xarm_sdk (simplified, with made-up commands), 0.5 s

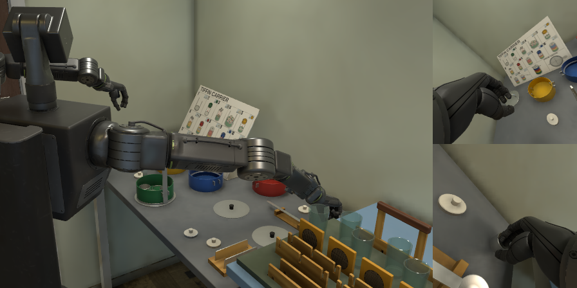R 560 -639 29, 4 -20 -98, 80 -58 16, 15, tips 13 26 105, 20 53 105, 5 53 105, -8 34 56, -18 33 50. L 623 138 300, 20 -4 -98, -96 21 -20, 12, tips 12 -27 105, 20 -51 105, 5 -51 105, -8 -33 56, -18 -32 50. Base. Camera -788 -715 820, 88 30 -38, 33 -94 2
right.set_servo_cartesian([559.7, -639.0, 28.7, 171.0, 7.9, 52.5])
right.set_gripper_position(154)
right.move_thumb(12.8, 25.7, 104.7)
right.move_index(20.1, 52.8, 105.2)
right.move_middle(5.4, 53.0, 105.0)
right.move_ring(-8.5, 33.9, 55.5)
right.move_little(-18.0, 33.0, 50.1)
left.set_servo_cartesian([623.2, 137.5, 299.9, -168.2, -0.1, -102.3])
left.set_gripper_position(124)
left.move_thumb(12.3, -27.0, 104.8)
left.move_index(19.8, -51.4, 105.2)
left.move_middle(5.2, -51.3, 105.2)
left.move_ring(-8.3, -33.4, 55.6)
left.move_little(-17.9, -32.4, 49.7)
base.move(0.0, 0.0, 0.0)

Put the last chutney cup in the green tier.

right.set_servo_cartesian([559.4, -639.0, 22.4, 170.9, 7.9, 52.4])
right.set_gripper_position(158)
right.move_thumb(12.4, 25.1, 103.9)
right.move_index(20.1, 52.9, 105.3)
right.move_middle(5.4, 53.5, 105.0)
right.move_ring(-8.5, 34.2, 55.4)
right.move_little(-17.8, 33.0, 50.2)
left.set_servo_cartesian([622.8, 137.6, 300.1, -168.2, -0.1, -102.3])
left.set_gripper_position(127)
left.move_thumb(12.2, -27.0, 104.8)
left.move_ring(-8.3, -33.4, 55.8)
left.move_little(-17.4, -32.5, 49.2)
base.move(0.1, 0.0, 0.0)
